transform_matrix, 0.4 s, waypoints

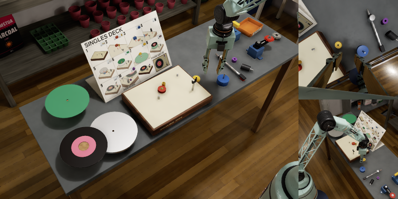R 719 -127 121, 0 2 -100, -61 -79 -2, 54. Camera 0 806 1207, 52 -38 -76, -58 -81 1
matrix: 0.795 -0.607 0.003 0.719 -0.607 -0.795 0.018 -0.127 -0.009 -0.016 -1.000 0.121; gripper: 0.054

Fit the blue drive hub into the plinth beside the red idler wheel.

matrix: 0.794 -0.608 -0.003 0.689 -0.608 -0.794 0.001 -0.203 -0.003 0.001 -1.000 0.109; gripper: 0.082
